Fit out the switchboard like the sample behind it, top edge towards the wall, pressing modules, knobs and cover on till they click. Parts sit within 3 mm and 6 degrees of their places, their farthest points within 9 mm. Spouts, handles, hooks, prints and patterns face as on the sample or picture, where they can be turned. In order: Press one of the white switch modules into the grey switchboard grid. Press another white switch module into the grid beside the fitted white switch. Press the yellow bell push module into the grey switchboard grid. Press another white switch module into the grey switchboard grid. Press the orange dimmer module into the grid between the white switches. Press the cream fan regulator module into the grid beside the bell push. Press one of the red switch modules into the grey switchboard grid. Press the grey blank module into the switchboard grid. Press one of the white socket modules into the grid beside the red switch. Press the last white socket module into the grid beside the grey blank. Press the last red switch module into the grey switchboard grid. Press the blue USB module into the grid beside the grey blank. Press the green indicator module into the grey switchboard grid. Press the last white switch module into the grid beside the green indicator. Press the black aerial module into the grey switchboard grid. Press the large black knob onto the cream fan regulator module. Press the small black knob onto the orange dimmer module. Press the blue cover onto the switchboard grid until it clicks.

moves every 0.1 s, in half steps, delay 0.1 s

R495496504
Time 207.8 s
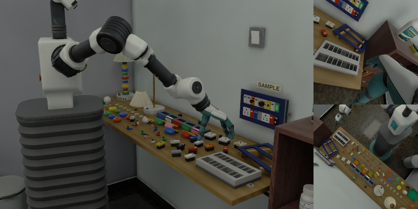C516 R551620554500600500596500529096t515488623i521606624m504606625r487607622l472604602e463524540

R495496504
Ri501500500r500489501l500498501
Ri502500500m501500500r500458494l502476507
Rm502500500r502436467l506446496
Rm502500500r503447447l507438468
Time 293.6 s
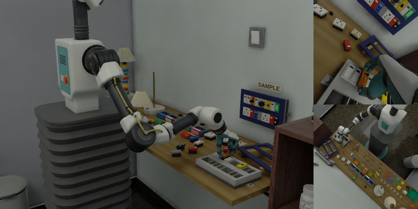C516 R573659602500600500584500554043t515517624i524575625m507575625r490543556l478542551e482620553

hold
hold
R499498502500500500500
hold
hold
hold
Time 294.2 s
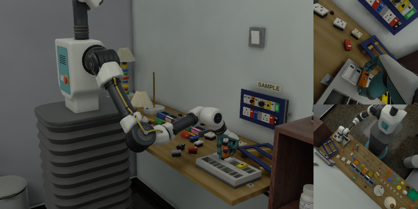C516 R573659602500600500584500555043t515517624i524575625m507575625r490543556l478542551e482620553

Rt501517497i499491499m499492499
Rt500507499i500496499m500497499
Rt500499500i500501500m500501500
Rt500497500i500503500m500503500
Rt500496500i500505500m500505500
Rt500495500i500506500m500506500r500500503l500498503
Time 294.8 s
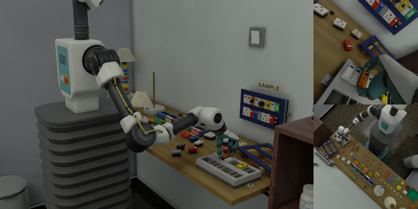C516 R573659602500600500584500555047t515515624i524577625m506577625r490543556l478542551e482620553

Ri500504500m500504500r500499503
R500496500t500499500r500498507l501498506
R500494500r500499504l501500504
R498476501l501500503
R499456502r500500502l500500502
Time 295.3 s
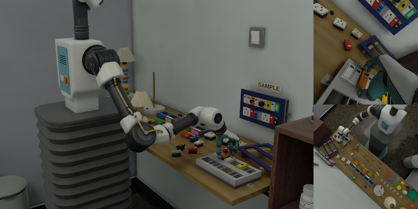C516 R573659602500600500584500555056t515511624i524582625m506582625r490541562l478540556e482620553

R516458512r500500502
R536478523r500500502l500500502
R541496527r500500502
R532500522
R518502511
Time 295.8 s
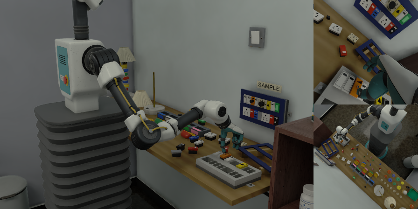C516 R579653605500600500584500555055t515512624i524582625m506582625r490541564l478540558e487620559

R505506503r500499501l501499501
R498514501
R496522501
R496532501
R496536501t501500500
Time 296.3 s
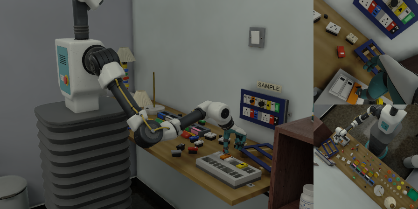C516 R582656606500600500584500555056t514511624i524582625m506582625r490540566l479539560e489621563

R496536499t501501500
hold
Rt502501501
R496528499
R496528499502502499500
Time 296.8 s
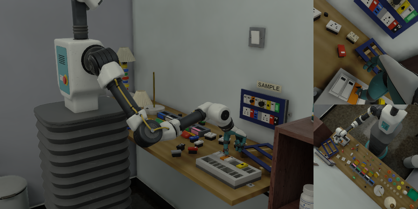C516 R582658606500600499583501555055t514512624i524582625m506582625r490540566l479539560e489621565

R494528500t502501501
hold
R494522500t502497501i500503500m500503500
R494504500
R498486507t502496501
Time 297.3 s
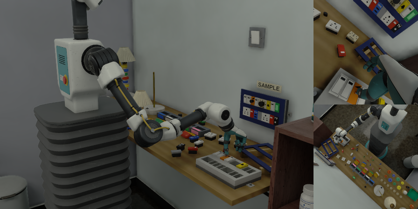C516 R582657606499600499584501554056t515512624i524583625m506583625r490540566l479539560e489621565

R506470527t502494501
R515460552t500498500
R527470576499498498500t499500500
R534484592
R540492599500498500500
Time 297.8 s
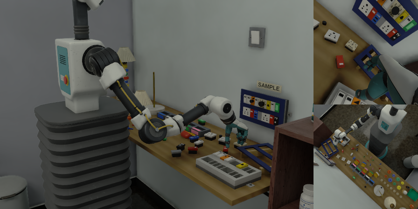C516 R586652617500600500584500555062t516508625i524585625m506585625r490540566l479539560e493622574

R540496599
R539496595499498498500
R536498594
R534502588
R529512577
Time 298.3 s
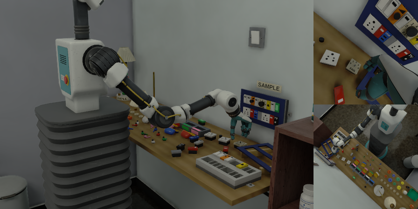C516 R597652642499600499583501556062t515508625i524585625m506585625r490540566l479539560e501615602

R522528560499498498500
R512534540
R504526520
R499512504
hold
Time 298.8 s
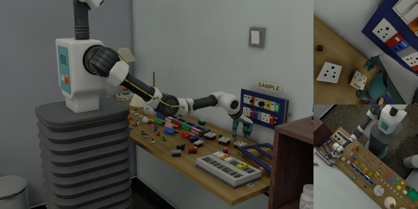C516 R601659653500600499582501557062t515508625i524585625m506585625r490540566l479539560e506606615

hold
hold
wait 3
R496494499
hold
hold
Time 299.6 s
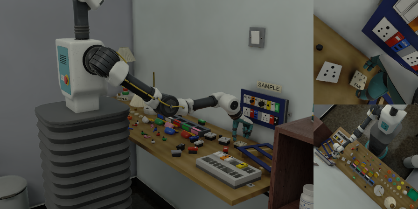C516 R601659653500600499582500557062t515508625i524585625m506585625r490540566l479539560e506606615

hold
R498510501
R498526501502502499500
R496530501
R496526501500500500500
R496516501
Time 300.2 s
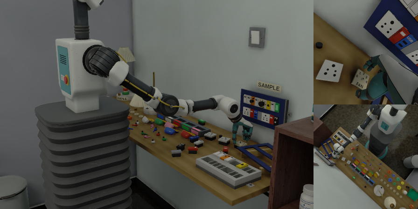C516 R601664653500600500583500556062t515508625i524585625m506585625r490540566l479539560e506606615

R496510501
R496504501
hold
hold
hold
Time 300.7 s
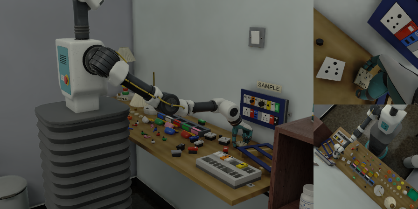C516 R601667653500600500583500556062t515508625i524585625m506585625r490540566l479539560e507604616

Rt500503499i500495500m500495500
hold
Rt500503499i500495500m500495500
Rt499505500i500495500m500495500
Rt499505500i500495500m500495500
Ri500495500m500495500
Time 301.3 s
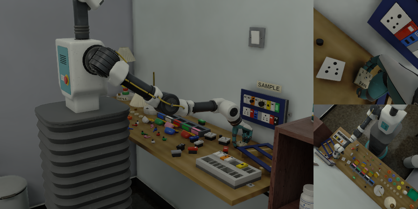C516 R601667653500600500583500556050t515513624i524578625m506578625r490540566l479539560e507604616

Rt500504500i500495500m500495500
Rt501500500i500499500m500499500
Rt501508499i499497499m500498499r500500499l500500499
Rt501516498i499495499m500495498r500500497l500500497
Rt501520497i499492499m500492498l501500497
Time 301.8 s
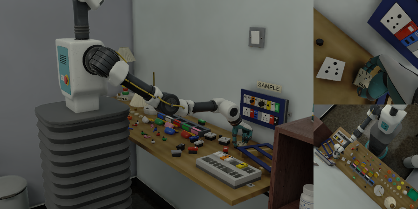C516 R601667653500600500583500556045t515515624i524575625m506575625r490540565l479539559e507604616

Ri499491499r500500497
R498486499t501519497i499489499m500490498r500500497l501501497
R498468499i499489498
R498446501r500500497
R496428501r500501497l500500498
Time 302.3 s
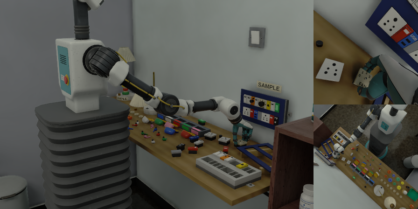C516 R601664653500600500583500556043t515516624i523574626m507575625r490540561l479540555e506605615

R492428488
R486442467r500501497l500500498
R478464440
R470480413501502502500
R467488395i499491498r499501499l500501499
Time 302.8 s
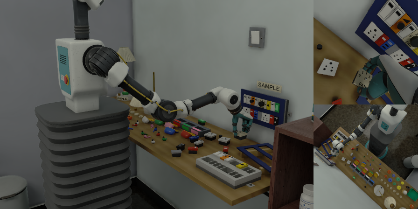C516 R599651645500600500583500556043t515516624i523574625m507574625r490541557l479540552e504611609

R465494389
R464496392
R464498392500502500500r500502499l500501499
R464496392
R464496392
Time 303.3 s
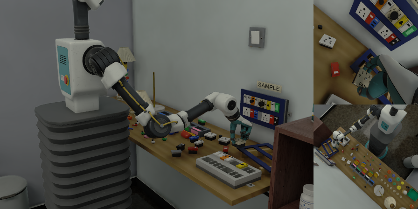C516 R590650617500600500584500555043t515516624i523574625m507574625r490543556l478541551e497619582

R465496396
R467500403
R473506416
R479514437500502500500
R487514462
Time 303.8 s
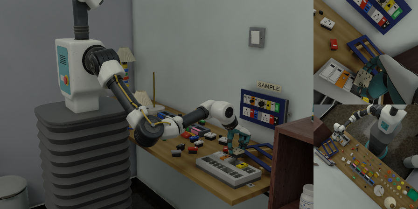C516 R583651592500600500584500555043t515516624i523574625m507574625r490543556l478542551e490612549

R493508483
hold
hold
R499496502
hold
R499500502500498500500
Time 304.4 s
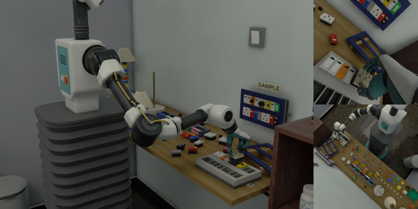C516 R581653589500600500584500554043t515516624i523574625m507574625r490543556l478542551e488609543

R501506504
R501510504
R501510504
R499508502
R498508501
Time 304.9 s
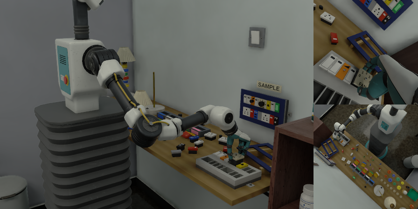C516 R582655589500600500584500555043t515516624i523574625m507574625r490543556l478542551e488611545

R498508501
R498510501
R499510502
R498510501
R498508501
